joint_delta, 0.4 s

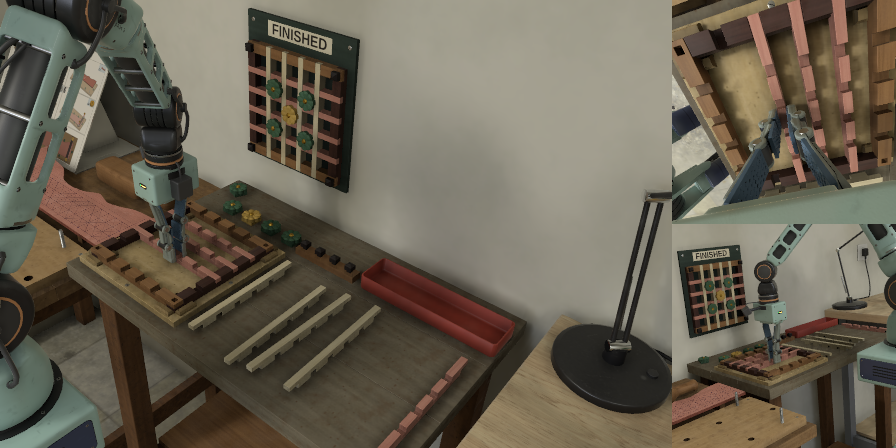R joints 1 27 28 116 -19 42 -51, 429 161 35, 0 -1 -100, 100 -1 0, 11. Torso joints 320. Base. Camera -151 -636 725, 67 50 -55, 62 -78 5

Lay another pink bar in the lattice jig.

R498503499496499506501515 B500500500
